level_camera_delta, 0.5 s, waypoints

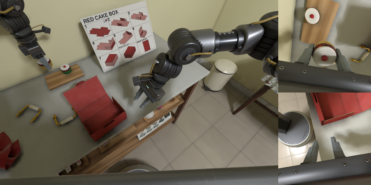R 2 486 303, -44 89 -11, -55 -17 82, 34. L -451 432 485, 0 100 0, 65 0 -76, 55. Base. Camera 587, 0 81 59, 100 0 0

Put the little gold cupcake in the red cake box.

R493501497501497502500 L665495398500500500497 B500500500
